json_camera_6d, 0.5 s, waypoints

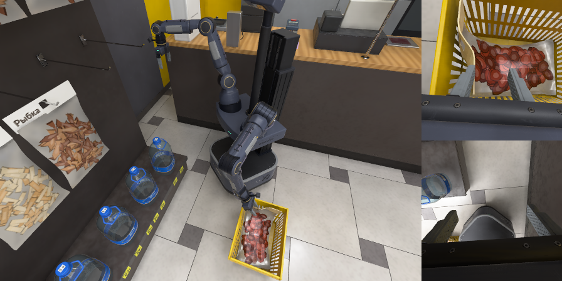R -319 -544 1358, 3 69 72, 32 -69 65, 110. L 292 455 1270, 53 73 44, -35 66 -67, 52. Camera 1492, -2 -69 -72
{"right": {"position": [-0.319, -0.544, 1.358], "rotation": [-0.946, -0.216, 0.240, 0.322, -0.692, 0.646], "gripper": 0.110}, "left": {"position": [0.292, 0.455, 1.270], "rotation": [0.773, -0.205, -0.600, -0.347, 0.655, -0.671], "gripper": 0.052}}

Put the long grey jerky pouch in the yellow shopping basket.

{"right": {"position": [-0.319, -0.544, 1.358], "rotation": [-0.946, -0.216, 0.241, 0.322, -0.691, 0.647], "gripper": 0.110}, "left": {"position": [0.271, 0.399, 1.224], "rotation": [0.772, -0.207, -0.602, -0.346, 0.657, -0.670], "gripper": 0.080}}
